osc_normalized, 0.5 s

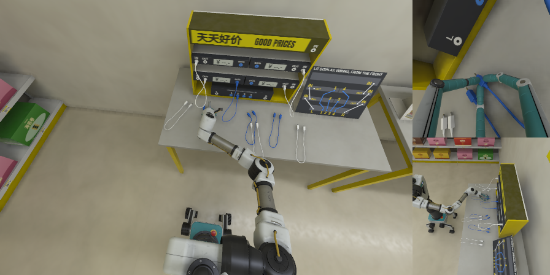R 857 81 12, 78 5 -63, -63 -5 -78, 8, tips 0 -9 199, 12 4 199, -9 3 199. Base. Camera 149 5 959, 45 6 -89, 14 -99 0

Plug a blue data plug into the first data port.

[-0.002, 0.000, 0.119, 0.000, 0.000, 0.000, 1.00, 0.000, 0.000, 0.000, 0.000, 0.000, 0.000, 0.006, 0.003, -0.005, 0.000, 0.000, 0.000]
